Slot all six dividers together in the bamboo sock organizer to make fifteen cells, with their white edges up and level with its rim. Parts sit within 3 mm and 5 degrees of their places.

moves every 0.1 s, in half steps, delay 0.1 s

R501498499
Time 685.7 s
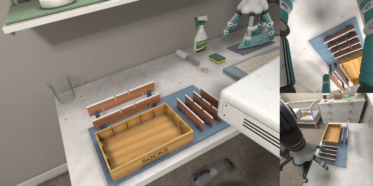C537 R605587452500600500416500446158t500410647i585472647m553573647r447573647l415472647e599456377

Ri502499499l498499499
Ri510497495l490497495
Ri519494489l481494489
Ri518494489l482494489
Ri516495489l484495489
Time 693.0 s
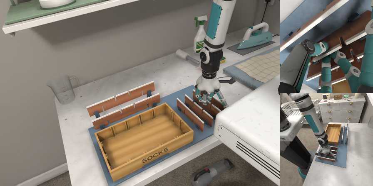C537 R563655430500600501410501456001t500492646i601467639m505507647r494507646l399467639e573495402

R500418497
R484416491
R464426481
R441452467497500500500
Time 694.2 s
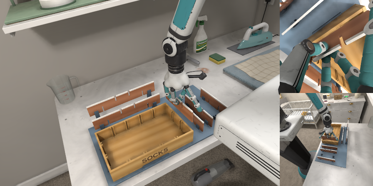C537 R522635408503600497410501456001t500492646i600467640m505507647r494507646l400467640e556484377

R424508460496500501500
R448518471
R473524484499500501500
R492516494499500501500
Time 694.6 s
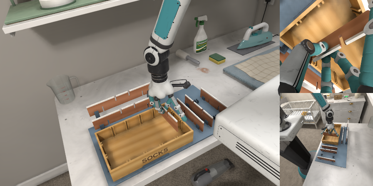C537 R509639402504600495410501456001t500492646i600467640m505507647r494507646l400467640e548488375

hold
hold
hold
hold
R501504501
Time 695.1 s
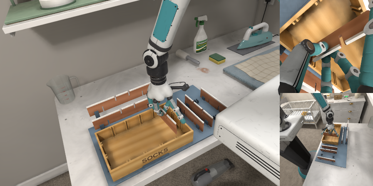C537 R509640401503600494410500456001t500492646i600467640m505507647r494507646l400467640e548488375

R504512502
R503514500500500503500
R503512500
R501510501
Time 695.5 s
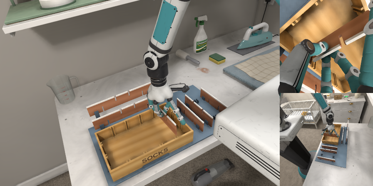C537 R509642402502600494410500456001t500492646i600467640m505507647r494507646l400467640e547490376

R500508503
R501506501503500500500
R504506499504502502500
R504508496505500503500
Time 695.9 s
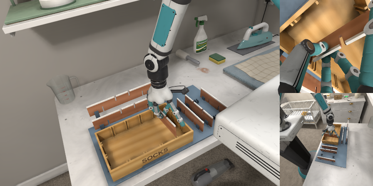C537 R509645402502600495410500456001t500492646i600467640m505507647r494507646l400467640e545491377

R504508496505500503500
R504508496505500503500
R504506496504500502500
hold
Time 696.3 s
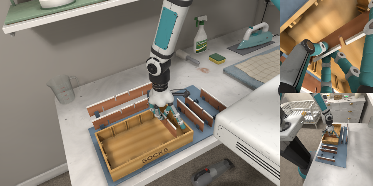C537 R509647402500600499410500457001t500492646i600467640m505507647r494507646l400467640e544492377

R503498497501500501500m485481482r512483486
hold
hold
R503502500t500518488m486483485r511485488
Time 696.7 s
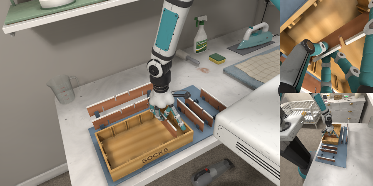C537 R509647401499600500410499457001t500492646i600467640m505507647r494507646l400467640e544492377

R503506500t500513492m489487489r508489492
R503508500t500509495m491490492r506492495
R501508499t500507496m493492493r505494496
R501508499501500499500t500505498m494494495r504495497
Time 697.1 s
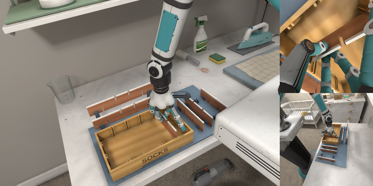C537 R509649401499600500410499457002t500491646i600467640m505507647r493507646l400467640e543493377

R501508499503500497500t500504498r504497497
R501508499503500495500i501500499m497496497r503498498l499500499
R501508499503500495500t500504498i502499498m498497498l498499498
R501510499503500495500i503499498l497499498
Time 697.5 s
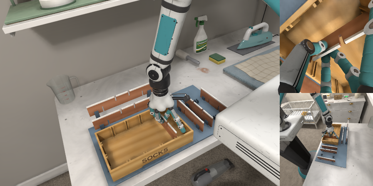C537 R509651401502600502410503457004t500490647i600468640m505508647r493508646l400468640e541495377

R501510499505500493500t500503498i501500499r502498499l499500499
R501508499505500493500i501500499r502499499l499500499
R501508499503500492500i502499498m498497498l498499498
R501508499503500492500i501500499l499500499
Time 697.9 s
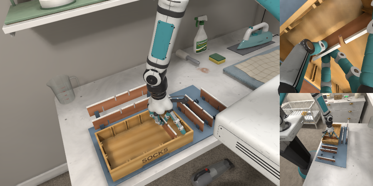C537 R509654401508600505410509457004t500490647i601467638m506508647r493508646l399467638e538498377

R500508500503500495500i501500499l499500499
R503508500502500496500t500503499i501500499l499500499
R503508500502500496500
R501506499i502499499l498499499
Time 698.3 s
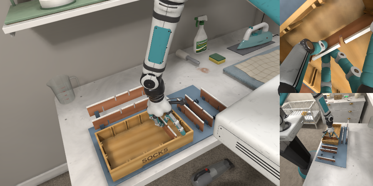C537 R509656401512599507411514457005t500490647i603467637m506508647r493508646l397467637e535500376

R501504499t500502499m498498499
R503504500t500501500i499500501m499499500r501500500l501500500
Rt500499500i500500499m500501500r500501500l502501501
Rr499501500l500500499
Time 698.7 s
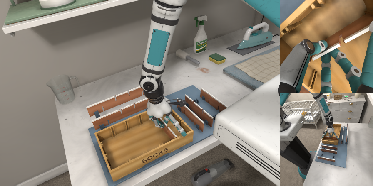C537 R509657401513599507411515457006t500489648i606465635m507508648r493508647l395466636e535501377

R503502497t500499499i499501501m501501499l501501501
Rt500499500i497501502r499501500
Rt500497500i497501502m502503500r498503500l502501502
Rt500493500i499501501m504505500r497506500l499500500
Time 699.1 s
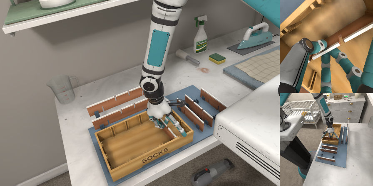C537 R509657401513599507411515457008t500488647i607465634m507509647r492509647l394466635e535501377

Rt500492499i501500500m505507500r496507500l497499498
Ri502500499l495498496
Ri504499497m502503500l494498495
R503490500i504499496
